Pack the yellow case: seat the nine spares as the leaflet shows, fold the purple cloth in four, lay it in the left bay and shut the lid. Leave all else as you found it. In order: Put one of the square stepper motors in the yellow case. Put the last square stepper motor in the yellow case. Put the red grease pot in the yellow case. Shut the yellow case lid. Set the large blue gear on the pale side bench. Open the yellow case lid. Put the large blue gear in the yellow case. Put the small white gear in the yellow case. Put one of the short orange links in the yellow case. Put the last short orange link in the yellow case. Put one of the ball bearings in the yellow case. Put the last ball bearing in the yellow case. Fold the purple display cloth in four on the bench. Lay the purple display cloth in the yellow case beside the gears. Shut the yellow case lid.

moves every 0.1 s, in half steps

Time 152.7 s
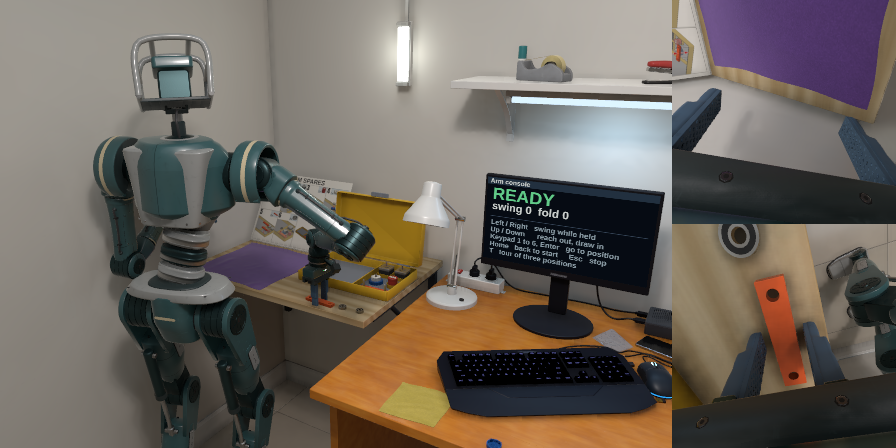C518 R481701676500600500439500421036e508625609 L374665756528581551436555447110e333662671

R500500500500502500474
hold
R500500500500500500500
hold
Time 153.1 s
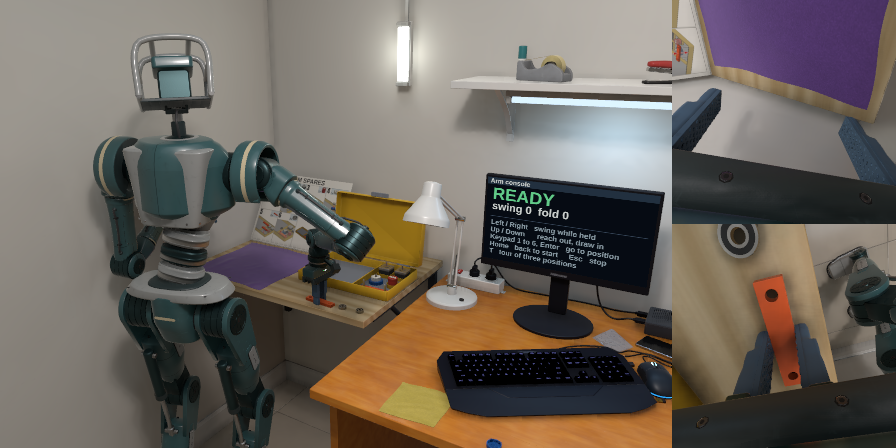C518 R481701676500600500438500421021e508626609 L374666756528581551436555447110e333662671

hold
hold
R500496500
R500474500
R502448501
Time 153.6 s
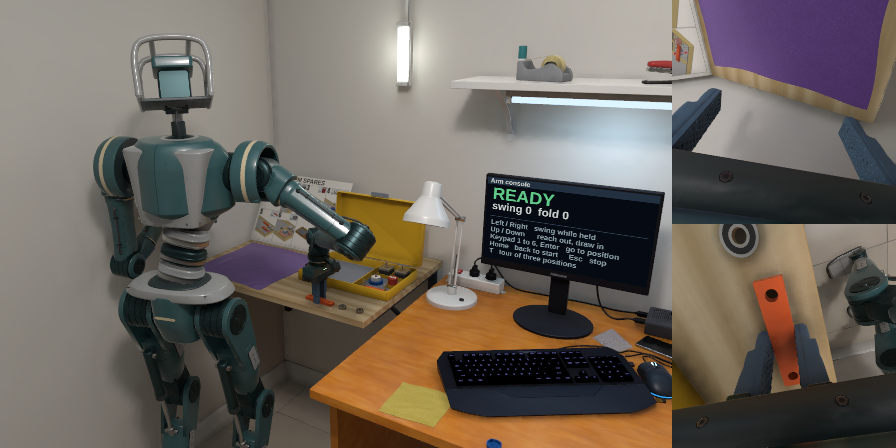C518 R481698676500600500438500421021e508624609 L374666756528582551436555447110e333662671

R512434503
R525434507
R549456516500498500500
R571484527500496500500
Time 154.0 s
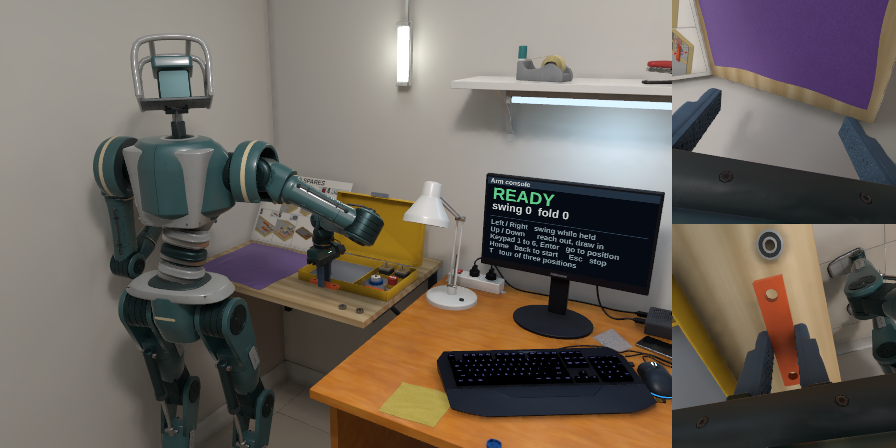C518 R487686678500600500439500421021e514614610 L374666756528581551436555447110e333662671

R581500531500496500500
R581504529500496500500
R581504529500496500500
R581504529500496500500
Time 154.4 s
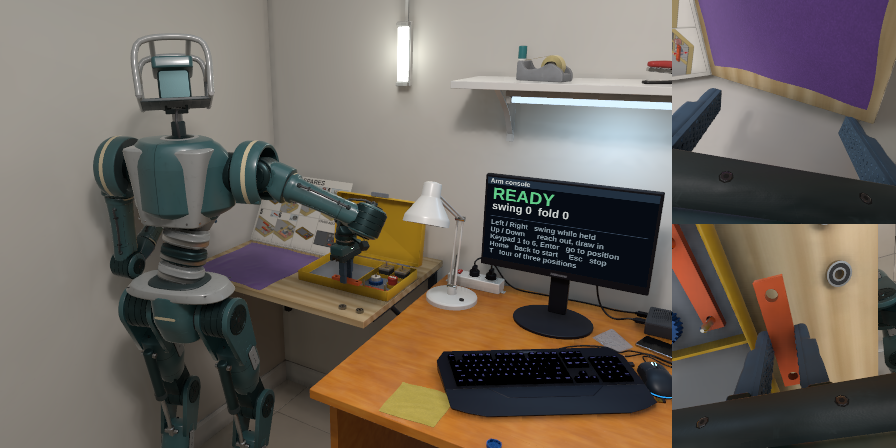C518 R505686685499600500442500419021e516612613 L374665756528581551436555447110e333662671

R581504529501496498500
R579504529501496498500
R570502526501496498500
R557502520
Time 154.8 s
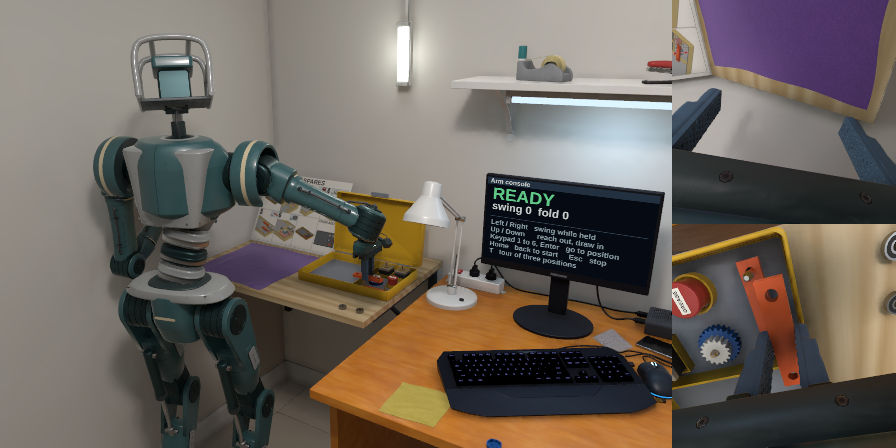C518 R522687691499600500444500417021e516616618 L374665756528581551436555447110e333662671

R532500511501498498500
R510500503
R500500500
hold
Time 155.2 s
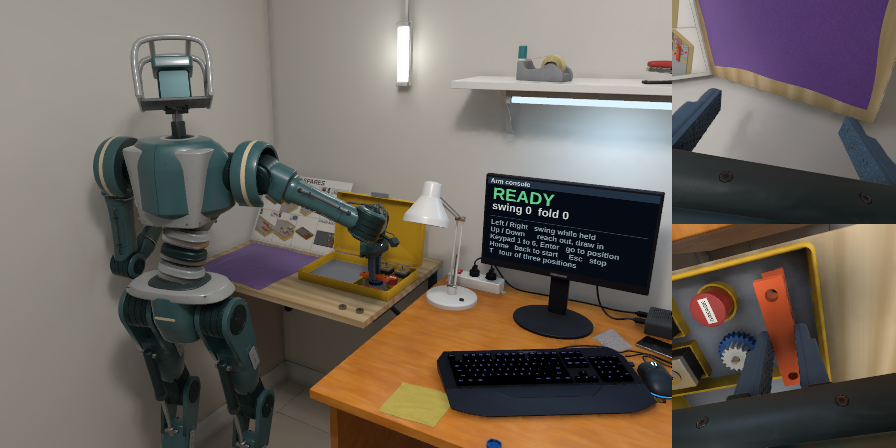C518 R526687692500600500445500417021e516617620 L374666756528581551436555447110e333662671

R500502500
R499510502
R499520502
R499526502
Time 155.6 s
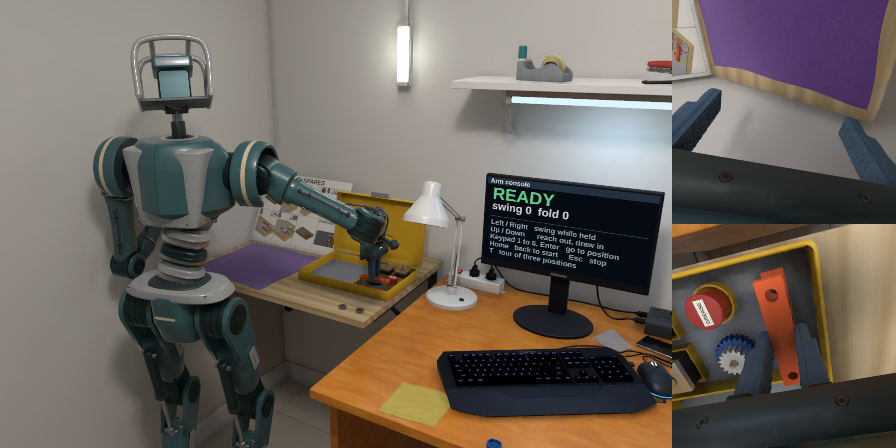C518 R526690693500600500445500417021e515618620 L374666756528582551436555447110e333662671

R502530501
R500532500
R502532501
R500520500
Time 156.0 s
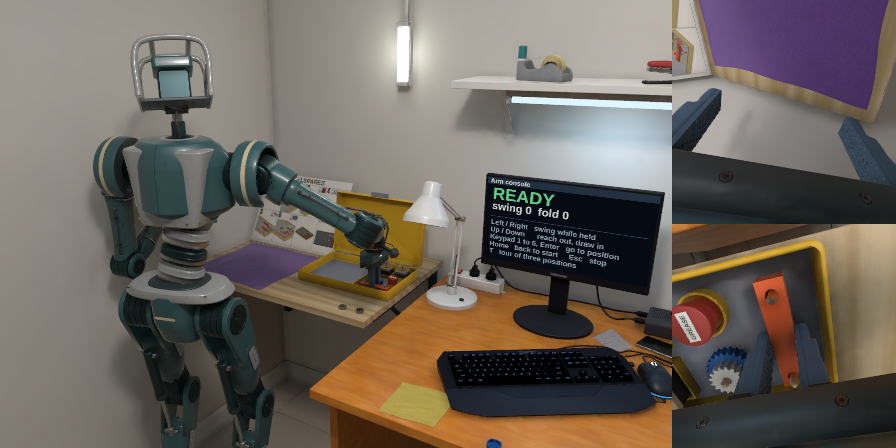C518 R526696693500600500445500417021e513622621 L374666756528581551436555447110e333662671

hold
hold
hold
R501500502e490518499
Re473542499
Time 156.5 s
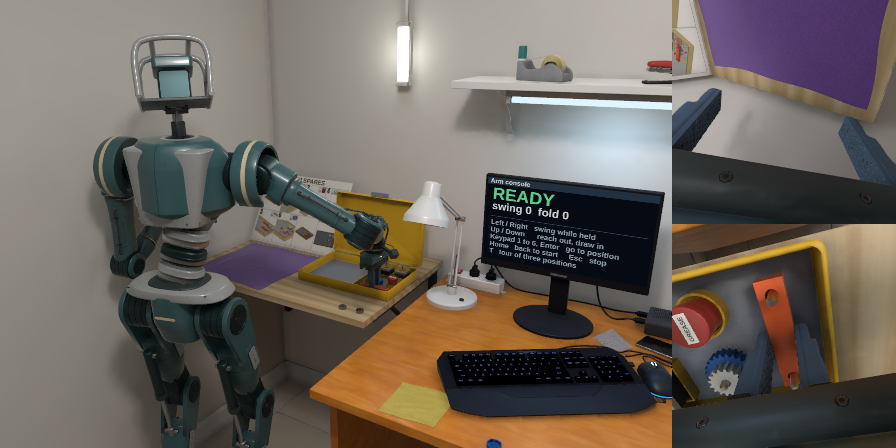C518 R526697693500600500445500417021e512623621 L374666756528582551436555447110e333662671

R501500504e461556499
Re454562501
R503498505502498499500e450562507
Re448560514
